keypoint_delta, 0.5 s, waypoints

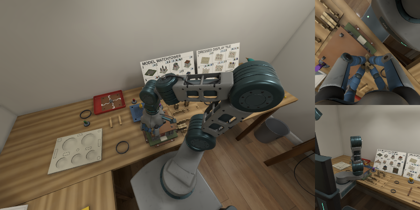R -22 566 317, 0 100 0, -94 0 -35, 20, tips 0 -19 156, 19 0 157, 0 19 157, -20 0 157. Base. Camera 705, 0 76 65, 100 0 0

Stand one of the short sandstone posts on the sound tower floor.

R500501500516500506484500494t500490500i511500500m500510500r491500500 B500500500
